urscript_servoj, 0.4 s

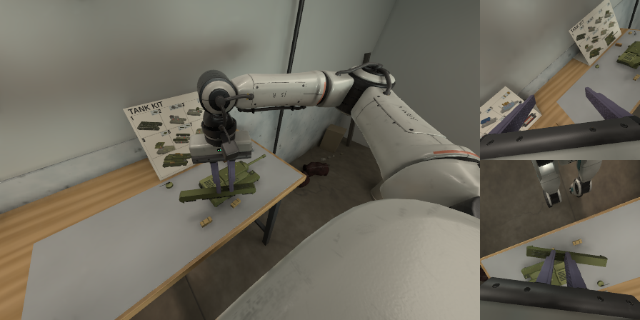R joints 99 47 -90 117 -82 93 -84, 395 -180 157, 0 0 -100, 45 89 1, 24. L joints 62 75 -21 128 -95 85 10, 466 295 351, 71 -23 -66, -50 -83 -25, 128. Torso joints 379. Base. Camera 138 -49 513, 61 -43 -67, -58 -81 0
servoj([1.7282, 0.8266, -1.5726, 2.0419, -1.4269, 1.6189, -1.4588]) # right
rq_move(208) # right
servoj([1.0832, 1.3173, -0.3679, 2.2290, -1.6497, 1.4897, 0.1735]) # left
rq_move(0) # left
set_torso([0.379])
set_base([0.000, 0.000, 0.0000])

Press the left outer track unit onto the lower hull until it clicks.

servoj([1.7812, 0.8080, -1.5844, 1.9117, -1.3908, 1.6484, -1.0087]) # right
rq_move(214) # right
servoj([1.0918, 1.3112, -0.3676, 2.2254, -1.6490, 1.4987, 0.1732]) # left
set_torso([0.377])
set_base([0.000, 0.000, 0.0001])
